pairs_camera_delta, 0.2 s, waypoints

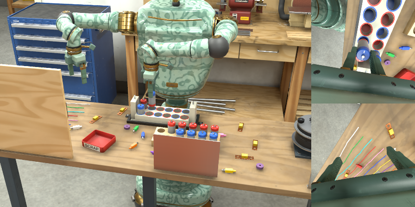R -362 -125 1757, 1 87 49, 63 37 -68, 110. L -18 -48 1726, 1 87 49, -22 48 -85, 31. Base. Camera 917, -1 -87 -49

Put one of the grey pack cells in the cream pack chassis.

R: position x=+0 y=+0 z=+0 | L: position x=+0 y=+6 z=+3 rotation rx=-0.2 ry=+0.0 rz=+0.0 grip=-31
